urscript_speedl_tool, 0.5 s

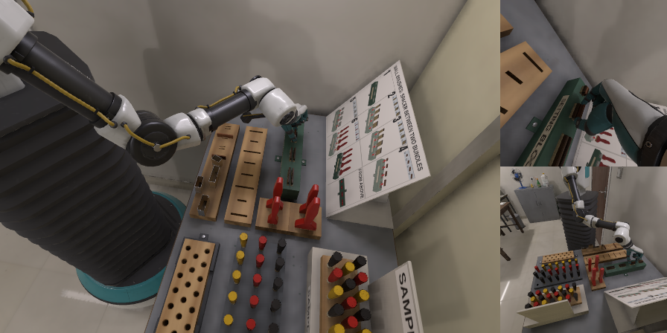R 162 651 603, 39 92 -7, 17 0 99, 17, tips 15 25 124, 15 69 126, 7 45 63, -10 42 56, -22 42 51. Base. Camera 704, 2 81 58, 100 -3 0

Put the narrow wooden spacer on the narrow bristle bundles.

speedl(in_tool([0.009, 0.001, 0.023, 0.00, 0.00, 0.00]), a=5)
rq_move(252)
set_thumb([0.000, 0.000, 0.000])
set_index([0.000, 0.000, 0.000])
set_middle([0.000, 0.000, 0.000])
set_ring([0.000, 0.000, 0.000])
set_little([0.000, 0.000, 0.000])
set_base([0.000, 0.000, 0.000])
